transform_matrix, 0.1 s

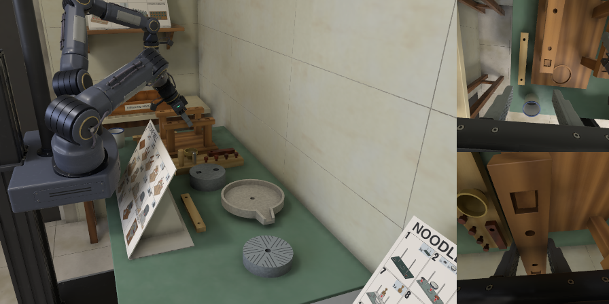R 503 281 156, 50 0 -86, 0 100 0, 39. L 401 492 322, 0 0 -100, 0 -100 0, 59. Base. Camera 114 -1280 726, 32 86 -41, 94 -34 1
right matrix: -0.864 0.002 0.504 0.503 0.002 1.000 -0.002 0.281 -0.504 -0.001 -0.864 0.156; gripper: 0.039
left matrix: 1.000 0.003 0.002 0.401 0.003 -1.000 0.005 0.492 0.002 -0.005 -1.000 0.322; gripper: 0.059
base: 0.000 0.000 0.000

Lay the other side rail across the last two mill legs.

right matrix: -0.864 0.003 0.504 0.503 0.002 1.000 -0.003 0.281 -0.504 -0.002 -0.864 0.156; gripper: 0.056
left matrix: 1.000 0.003 0.002 0.401 0.003 -1.000 0.004 0.492 0.002 -0.004 -1.000 0.322
